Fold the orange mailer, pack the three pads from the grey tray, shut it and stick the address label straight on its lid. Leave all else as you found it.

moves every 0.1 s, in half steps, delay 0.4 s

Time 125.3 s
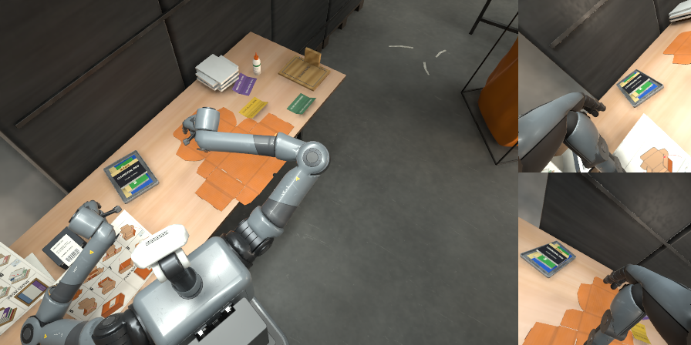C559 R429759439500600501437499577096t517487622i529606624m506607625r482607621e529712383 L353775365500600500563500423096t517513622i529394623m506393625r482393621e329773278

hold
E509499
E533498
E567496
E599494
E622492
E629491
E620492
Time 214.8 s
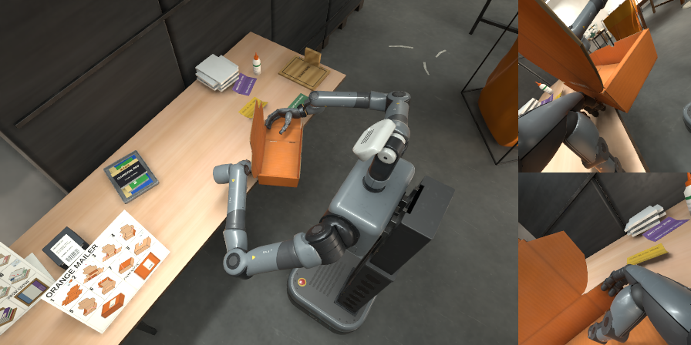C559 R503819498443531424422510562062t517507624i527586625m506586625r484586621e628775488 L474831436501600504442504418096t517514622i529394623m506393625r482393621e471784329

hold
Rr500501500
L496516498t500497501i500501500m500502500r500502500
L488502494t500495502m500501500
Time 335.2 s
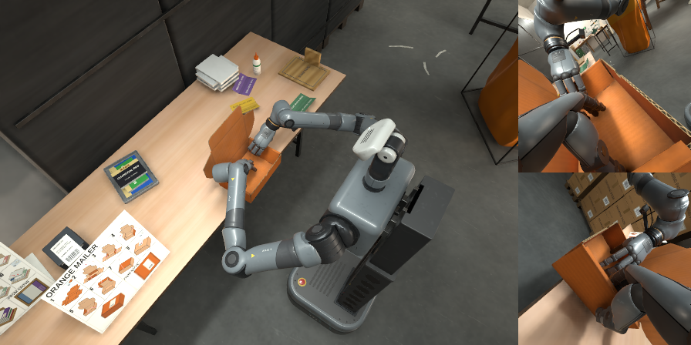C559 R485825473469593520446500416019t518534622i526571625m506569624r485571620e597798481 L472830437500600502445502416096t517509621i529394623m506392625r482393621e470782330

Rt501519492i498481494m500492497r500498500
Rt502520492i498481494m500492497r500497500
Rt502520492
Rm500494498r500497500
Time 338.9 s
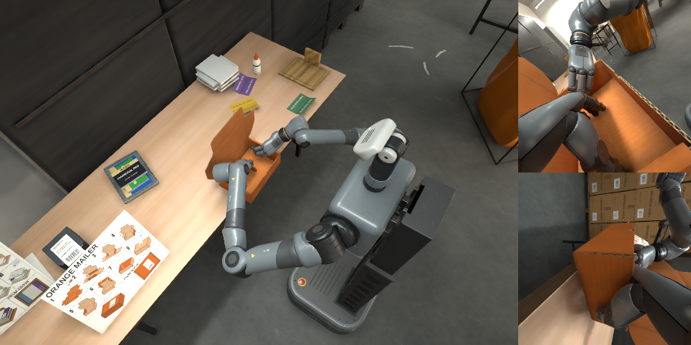C559 R485826473436564542445500417006t517535623i524557624m506559624r486560621e615806471 L472830437500600502446502416096t517509622i529394623m506392624r482393621e470782330

Lm500502502
R504532502502496503500
R502528503497496495500r500499500
R501520504491496487500t501509497 Lm500503501
R497512507488498479500
R496506508486498476500t504509498
R495504506483498473500i500494499m500499500r500498499 Lt503499500
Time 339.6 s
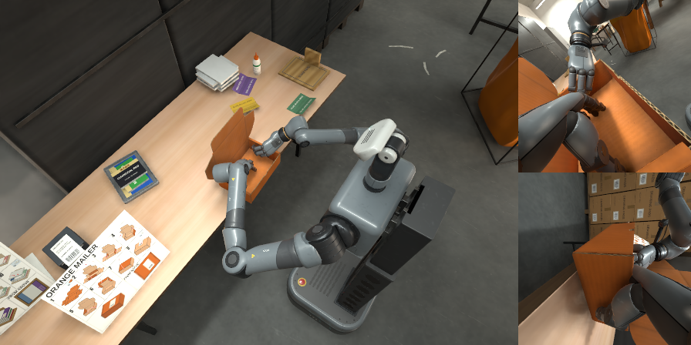C559 R486826473437566541445500416006t516536623i524557624m506559624r486559621e615806472 L472830437500600502446502416096t517509622i529394623m506392625r482393621e470782330

R495502506482500471500
R495502506483500473500
R495504506487500482500i499492497m500497499r500499500
hold
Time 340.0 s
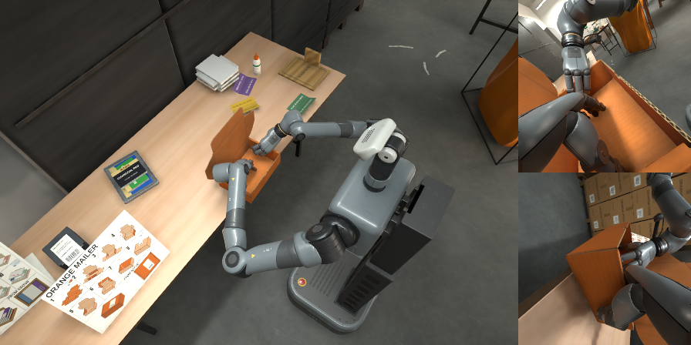C559 R486826474448579533446500416006t516537623i525559624m506559624r486559621e609802477 L472830437500600502446502416096t517510622i529394623m506393624r482393621e470782330

hold
L505510494
Rt502514495i499490496m500496498r500497499 L509488496m500503502
Rt502517494i499488496 L511452502
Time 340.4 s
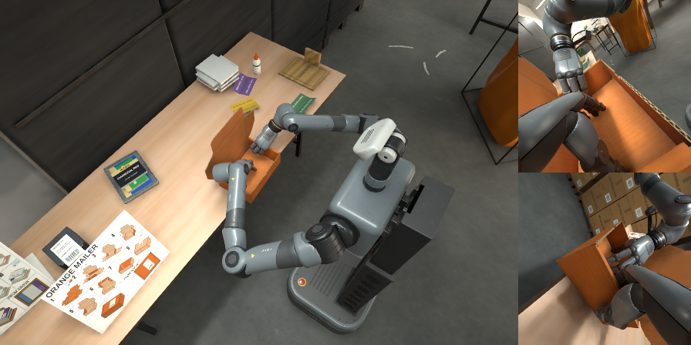C559 R485826474461589525446500416005t517537623i525558625m506559624r486559621e601798481 L472830437500600502446502416096t518510622i529394623m506393624r482393621e470782330

Rm500496499 L511416502t498503500m500500501
L514404485t497504500m500498499
R500506500 L513408466i500502501m500501499r500503500
R490506500499504498500 L509426440t498499501i500505502m500504499r500505500
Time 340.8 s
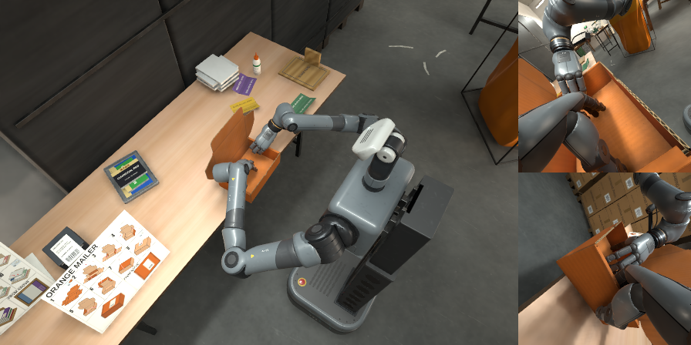C559 R485826474461589524446500416005t517537623i524558624m506559623r486559621e601798481 L473828436502600501446502416096t520509622i529394623m506395626r482393621e470781329

R478506500499506498500 L502442418499496498500t499496501i500504501m500503499e504460419
R474506501502506499500 L483458407499486498500t500495502m500500499
R478506500502506499500 L466468406499478498500t500501500i500498500r500499500
R487506499500504500500 L453480411499470498500t500501500m500499500
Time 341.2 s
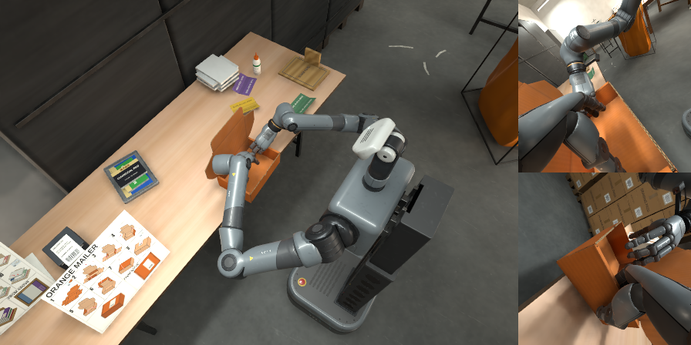C559 R485826474461589524446500416004t516537623i524558625m506559624r486559621e601798481 L475808432501600501446502416096t517513622i529395624m506395625r482394621e468775326

L444488417499464498500t500502499i501495498m500498500r500498500
L441492422499462498500
L437494427497462500500t500501499i500497499m500498500r500498500
L435496431497464500500t500501500
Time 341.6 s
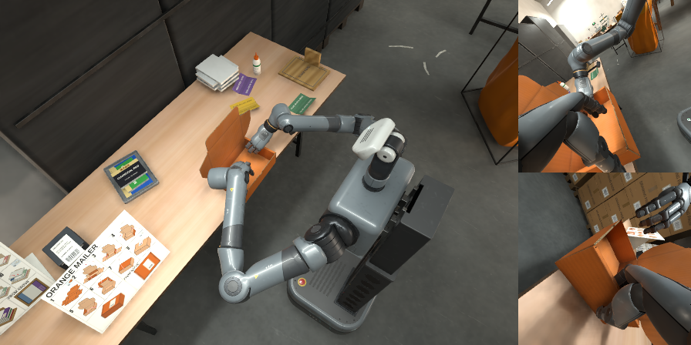C559 R481826474463589526443500418004t516537623i524557625m506558624r486559621e597798480 L472800414501600501454501411094t517509623i528401626m506396624r482397621e471766307

L432496438498464501500i500499500e538438456
L426496447498462501500t500502500i500499500m500498500r500498500
L420496456498462501500i500499500
L415498466500464500500t500502499i500498499m500498499r500498499
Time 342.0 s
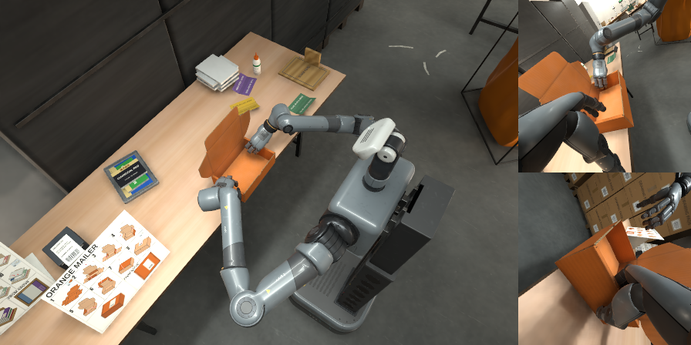C559 R480826474463589526442500418004t516537623i524557625m506558624r486559621e597798480 L458798396501600501484501401096t517512622i529395624m506394624r482395621e480755289

L411500474500462500500
L406500485498462501500t500502499i500498499m500498499r500498499
L402500493498462501500t500499500i500498499m500500501r500500501
L398502498498464501500t500502499i501495498m500498499r500498499
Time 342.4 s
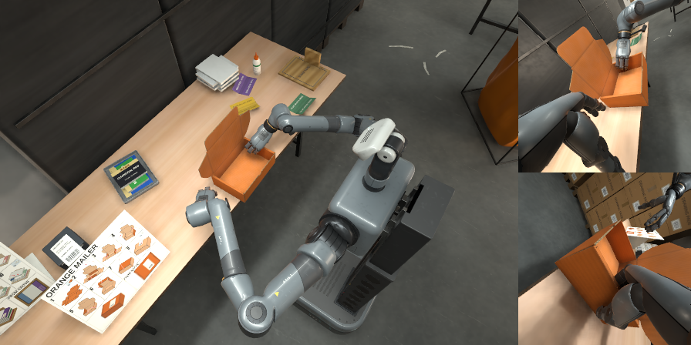C559 R480826474462589526442500418004t516537623i524557625m506558624r486559621e597799480 L442797385501600501512501401096t517513622i529393623m506393624r482392621e486745283

Ri499488495 L398504501498464501500t500513494i501495497m500498498r500497498
L398504501498462501500t500508497i500498499m500500499
L400502499498462501500t500507497i501495497m500497499r500497498
L407502499498464501500t500496501
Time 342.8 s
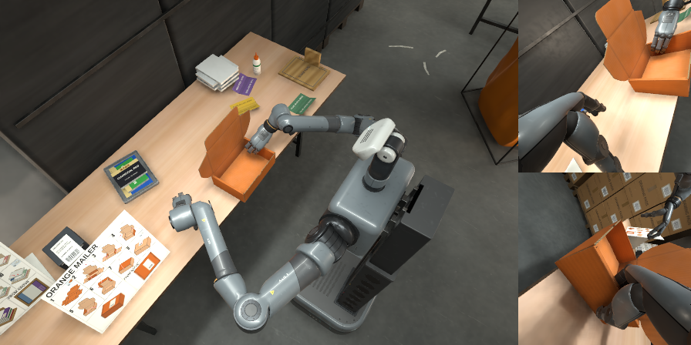C559 R480826474462589526442500418004t516537623i524557625m506558624r486559621e597799480 L424797382501600501537500407096t516515621i529395624m506391624r482391620e483749285

L418502501500470503500t500502499i501495497m500499499
L438502502500478503500t500503498i501495497m500499499
L460502501498486501500t500499500i501495497
L481500501498492501500t501497500m500499500
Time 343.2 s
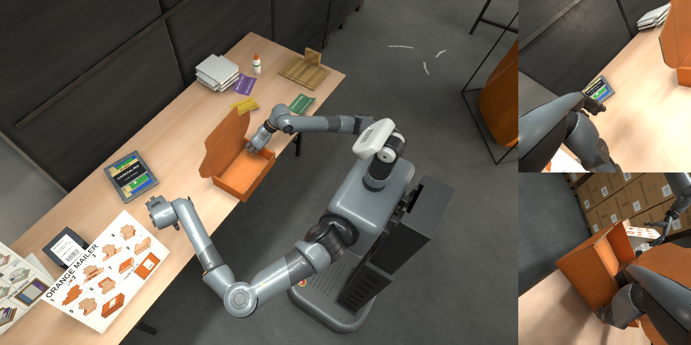C559 R480826474462589526442500418004t516537623i524557624m506558624r486559621e597799480 L402797381501600500561499421096t516523617i529395624m506390622r482388618e475757295

Lt501496501
Lt500497501
Li501494497
L500502503
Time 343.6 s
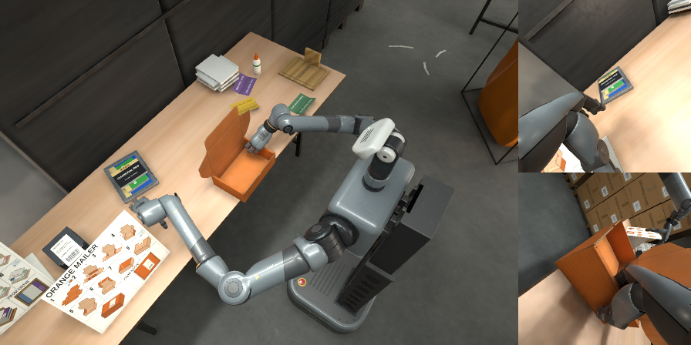C559 R480826474462589526442500418004t516537623i524557624m506558624r486559621e597799480 L387797381501600500575499433096t517523617i529393623m506388621r481387618e471760304

hold
L498502504
L498502504
hold
hold
